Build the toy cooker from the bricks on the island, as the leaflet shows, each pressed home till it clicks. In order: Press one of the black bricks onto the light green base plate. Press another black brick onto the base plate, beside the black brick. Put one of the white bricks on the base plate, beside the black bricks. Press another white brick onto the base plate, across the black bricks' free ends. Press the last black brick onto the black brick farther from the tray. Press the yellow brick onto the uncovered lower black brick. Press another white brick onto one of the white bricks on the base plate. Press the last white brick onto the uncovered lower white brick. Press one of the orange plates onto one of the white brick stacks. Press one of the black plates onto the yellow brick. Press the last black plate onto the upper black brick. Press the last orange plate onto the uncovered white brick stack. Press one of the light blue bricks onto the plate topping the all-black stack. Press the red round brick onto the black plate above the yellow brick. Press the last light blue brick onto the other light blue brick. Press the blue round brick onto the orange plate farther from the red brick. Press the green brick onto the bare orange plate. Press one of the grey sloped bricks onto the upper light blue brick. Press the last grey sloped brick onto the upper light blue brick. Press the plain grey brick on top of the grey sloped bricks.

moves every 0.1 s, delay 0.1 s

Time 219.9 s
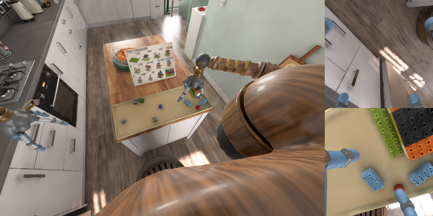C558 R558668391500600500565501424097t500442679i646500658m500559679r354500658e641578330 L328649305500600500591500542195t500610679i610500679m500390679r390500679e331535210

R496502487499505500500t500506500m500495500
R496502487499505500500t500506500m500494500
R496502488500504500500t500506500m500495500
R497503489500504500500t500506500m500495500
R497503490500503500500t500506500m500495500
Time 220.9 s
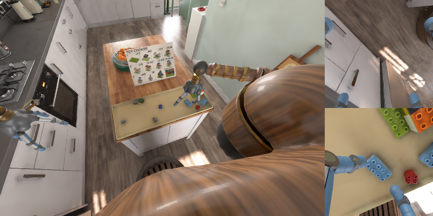C558 R554671380500600500553500415066t500458678i644500659m500544678r356500659e642582328 L328649305500600500591500542195t500610679i610500679m500390679r390500679e331535210

R499502495i504500496
R499502495500502500500i503500497
R499502496i503500497
R499501497i503500497
R500500497i503500497
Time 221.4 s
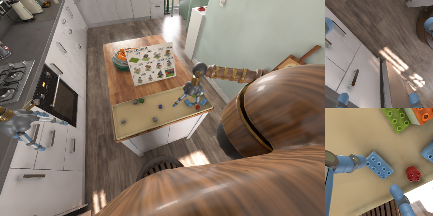C558 R553673378500600500550500413067t500457678i640500663m500544678r354500657e642584327 L328649305500600500591500542195t500610679i610500679m500390679r390500679e331535210

R500500497500501500500i503500497
hold
Ri503500497
Ri505500496
hold
R501501499i505500496
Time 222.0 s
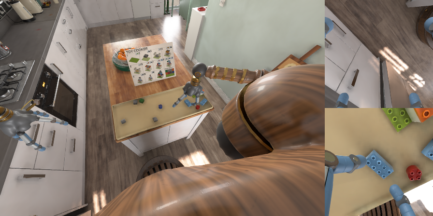C558 R553673378500600500549500413067t500457678i637500665m500544678r354500657e642584327 L328649305500600500591500542195t500610679i610500679m500390679r390500679e331535210

R501506500i505500496
R501511500500500501500i504500496
R501513499
R501512499i504500496
R501511500i503500497
